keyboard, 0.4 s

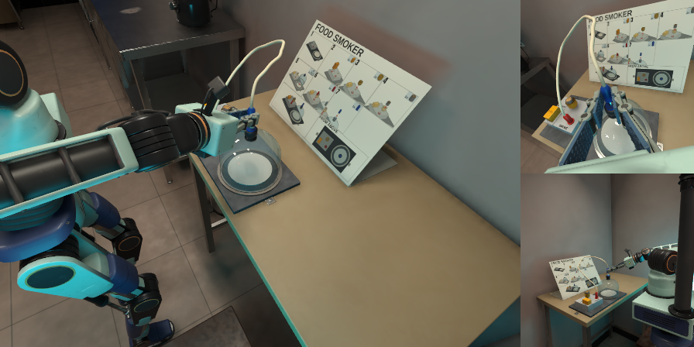R -13 383 514, 46 41 79, 87 -1 -50, 17. Base. Camera 586, 3 74 67, 100 -4 0

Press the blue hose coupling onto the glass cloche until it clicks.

> f7 x17
